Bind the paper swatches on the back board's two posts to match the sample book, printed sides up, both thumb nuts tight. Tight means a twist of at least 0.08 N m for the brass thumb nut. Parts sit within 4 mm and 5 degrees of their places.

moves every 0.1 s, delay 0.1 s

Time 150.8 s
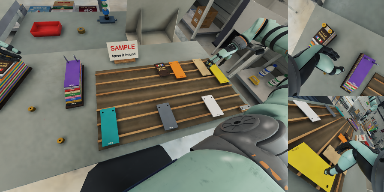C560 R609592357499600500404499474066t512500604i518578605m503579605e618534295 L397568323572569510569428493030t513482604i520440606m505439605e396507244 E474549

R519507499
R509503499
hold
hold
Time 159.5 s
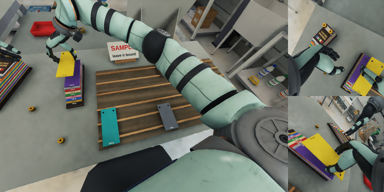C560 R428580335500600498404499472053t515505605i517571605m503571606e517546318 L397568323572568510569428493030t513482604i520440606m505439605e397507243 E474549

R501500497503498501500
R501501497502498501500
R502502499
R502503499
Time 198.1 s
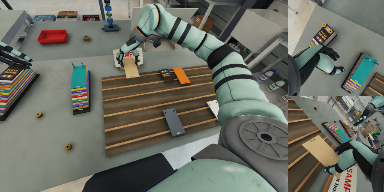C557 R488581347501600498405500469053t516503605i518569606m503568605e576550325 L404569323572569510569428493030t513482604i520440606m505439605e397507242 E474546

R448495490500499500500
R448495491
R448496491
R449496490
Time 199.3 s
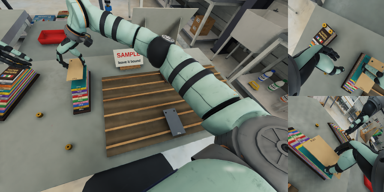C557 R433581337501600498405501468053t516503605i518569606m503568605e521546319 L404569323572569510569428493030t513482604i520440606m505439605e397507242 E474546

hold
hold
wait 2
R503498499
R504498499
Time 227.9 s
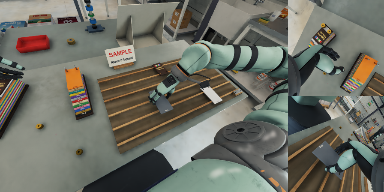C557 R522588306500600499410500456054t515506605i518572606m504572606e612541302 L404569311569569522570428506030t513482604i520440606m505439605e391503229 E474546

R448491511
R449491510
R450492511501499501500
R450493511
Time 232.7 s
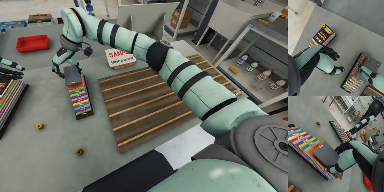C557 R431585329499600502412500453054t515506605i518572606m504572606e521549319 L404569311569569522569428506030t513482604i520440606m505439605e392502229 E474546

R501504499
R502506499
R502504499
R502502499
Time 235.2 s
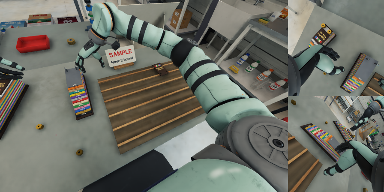C557 R456582337498600502411499454068t513499605i518579605m503580605e545550327 L404569311569569522569428506030t513482604i520440606m505439605e392502229 E474546

R556502495
R556503494
R556503494499500499500
R555503494
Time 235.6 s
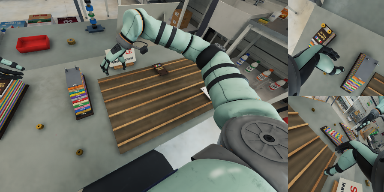C557 R484584335498600502411499454068t513499605i518579605m503580605e575551325 L404569311569569522569428506030t513482604i520440606m505439605e392503229 E474546

R555503494
R555503493499500499500
R555503493
R555503494499500499500
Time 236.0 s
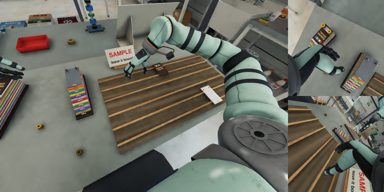C557 R505585333498600502411499455068t513499605i518579605m503580605e592549318 L404569311569569522569428506030t513482604i520440606m505439605e392503229 E474546

R556503494
R556503493499501499500
R555502493
R555502493
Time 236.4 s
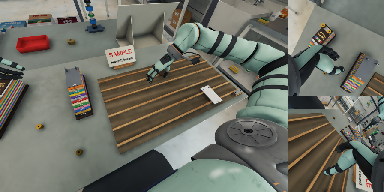C557 R529587331499600501410499456068t513499605i518579605m503580605e611540304 L404569311569569522569428506030t513482604i520440606m505439605e392503229 E474546

R555503494499500499500
R555503494
R555502493
R555502493
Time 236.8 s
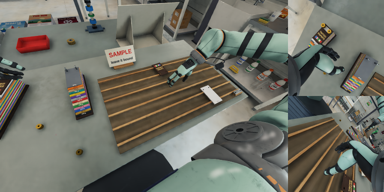C557 R553589329499600501410499456068t513499605i518579605m503580605e617521289 L404569311569569522569428506030t513482604i520440606m505439605e391503230 E474546

R556502493
R556503493499500499500
R555504494
R551506494
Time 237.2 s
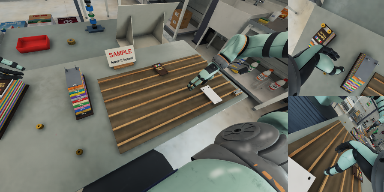C557 R577590327499600500410499456068t513499605i518579605m503580605e615508281 L404569311569569522569428506030t513482604i520440606m505439605e392503230 E474546

R545508494
R535508495
R523507496500500499500
R511504497
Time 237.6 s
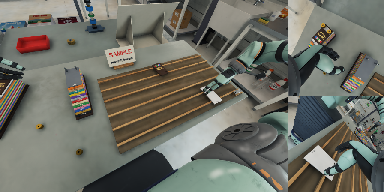C557 R597594325499600500410499456068t513499605i518579605m503580605e615508280 L404569311569569522570428506030t513482604i520440606m505439605e391503230 E474546

hold
hold
R500498499
hold
hold
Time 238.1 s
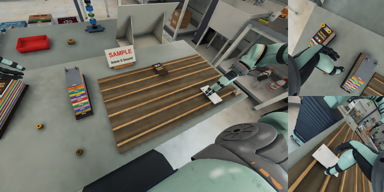C557 R600595325500600500410499457068t513499605i518579605m503580605e615508280 L404569311569569522570428506030t513482604i520440606m505439605e391503230 E474546

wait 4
R498499498
hold
hold
R499498499
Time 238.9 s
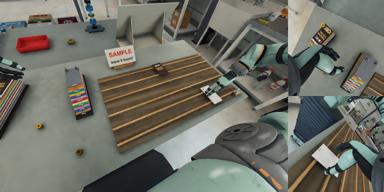C557 R599596325500600500410500457068t513499605i518579605m503580605e615508280 L404569311569569522570428506030t513482604i520440606m505439605e392503230 E474546

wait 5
R499503497
R497507496
R498508497
R499507498
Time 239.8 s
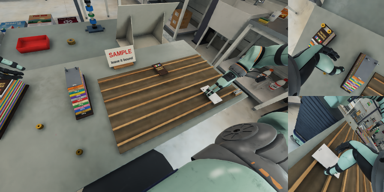C557 R598598324500600500410500457068t513499605i518579605m503580605e616509281 L404569311569569522570428506030t513482604i520440606m505439605e392503230 E474546

R499503499
hold
R500498499
hold
Rt501505500i500494500m500493500
Rt501510500i500490501m500491500
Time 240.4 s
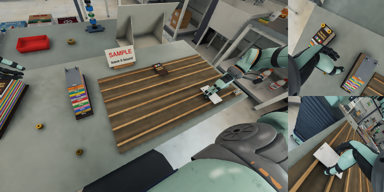C557 R598600324500600500410499457068t513499605i518579605m503580605e616510281 L404569311569569522570428506030t513482604i520440606m505439605e392503230 E474546

Rt501510500i500491500m500492500
Rt501508500i500494500m500493500
Rt501510499i500493499m500493500
Rt501511499i499490499
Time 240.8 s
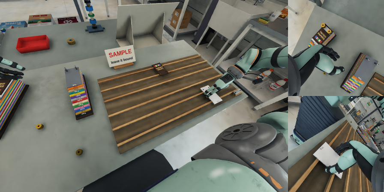C557 R598600324500600500410499457054t514505605i518572605m503572605e616510281 L404569311569569522570428506030t513482604i520440606m505439605e391503230 E474546

hold
Ri499490499
Rm500496500
Rt500512500i501491499
hold
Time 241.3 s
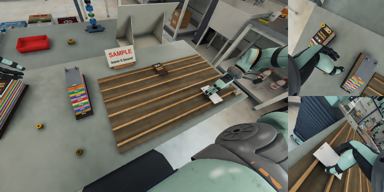C557 R598600324500600500410499457054t514504604i517570605m503570606e616510281 L404569311569569522570428506030t513482604i520440606m505439605e392503230 E474546

hold
R499492499
R497485499
R489479498
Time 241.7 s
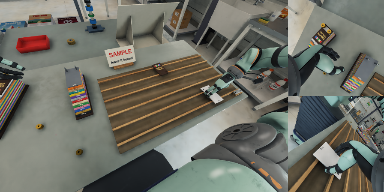C557 R598599324499600500410499457054t514503604i518569605m503570606e616510281 L404569311569569522570428506030t513482604i520440606m505439605e391503230 E474546

R478477499
R465482500
R454489500
R449493501
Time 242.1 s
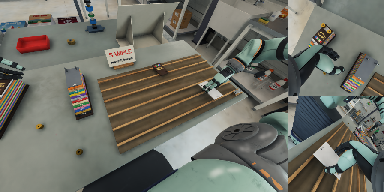C557 R586590324500600500410500456054t514503604i519569605m503570606e614505279 L404569312569569522570428506030t513482604i520440606m505439605e392503230 E474546

R448494501500499501500
R447494501
R447494501
R447494501
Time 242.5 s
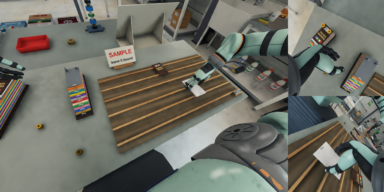C557 R566589325500600500411500455054t514503604i519569605m503570606e615509282 L404569311569569522570428506030t513482604i520440606m505439605e392503230 E474546

R447494501501500501500
R448494501e502561533
R448494501
R446494501
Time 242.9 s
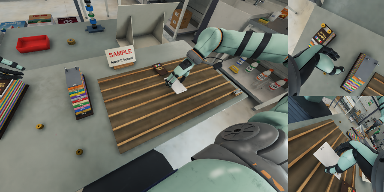C557 R540586326500600500411500455054t514503604i519569605m503570606e616535298 L404569311569569522570428506030t513482604i520440606m505439605e392503230 E474546

R446494501
R446494501
R446494500
R447494500500499501500
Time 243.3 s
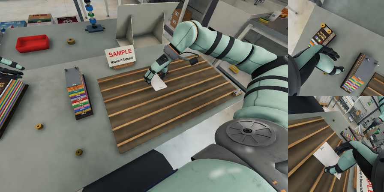C557 R516584326500600500411500455054t514503604i519569605m503570606e600549313 L404569311569569522570428506030t513482604i520440606m505439605e392502229 E474546

R447494500
R447494501501500501500
R447494501
R447495501
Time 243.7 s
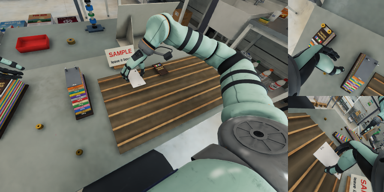C557 R496582327500600500411500454054t514503604i519569605m503570606e584553322 L404569311569569522570428506030t513482604i520440606m505439605e392502229 E474546

R447495501
R448494501501499501500
R448494500
R448495501
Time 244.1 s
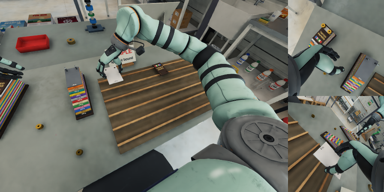C557 R472580328500600500411500454054t514503604i519569605m503570606e561553327 L404569311569569522570428506030t513482604i520440606m505439605e392502229 E474546

R448497501
R448499501
R450501501
R457503501
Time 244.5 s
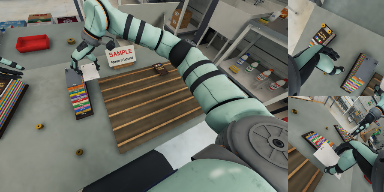C557 R449579328501600500412500453054t514503604i519569605m503570606e537549325 L404569311569569522570428506030t513482604i520440606m505439605e392502229 E474546

R464504501
R475503500
R485502500
R494500501
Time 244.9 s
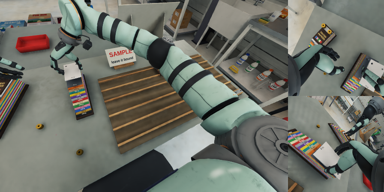C557 R432580328500600500412500453054t514503604i519569605m503570606e520547319 L404569311569569522569428506030t513482604i520440606m505439605e392502229 E474546

hold
R501499499
hold
hold
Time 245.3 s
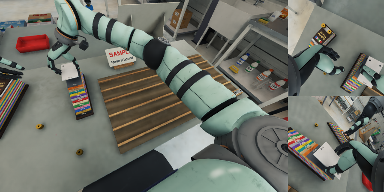C557 R430581329500600500411500454054t514503604i519569605m503570606e518547317 L404569311569569522569428506030t513482604i520440606m505439605e392502229 E474546

hold
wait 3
R503498499
R504498499
hold
